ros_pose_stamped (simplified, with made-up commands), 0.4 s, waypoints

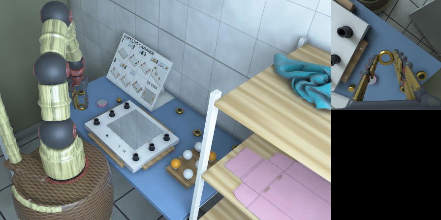R 498 254 82, 1 1 -100, -22 98 1, 42. Base. Camera -645 -665 1307, 70 27 -66, 40 -92 5
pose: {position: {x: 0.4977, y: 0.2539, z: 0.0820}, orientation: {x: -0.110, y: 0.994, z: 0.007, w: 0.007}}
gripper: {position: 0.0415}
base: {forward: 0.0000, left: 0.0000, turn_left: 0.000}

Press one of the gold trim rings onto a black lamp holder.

pose: {position: {x: 0.4629, y: 0.1638, z: 0.0991}, orientation: {x: -0.110, y: 0.994, z: 0.002, w: 0.003}}
gripper: {position: 0.0329}
base: {forward: 0.0002, left: 0.0000, turn_left: 0.000}
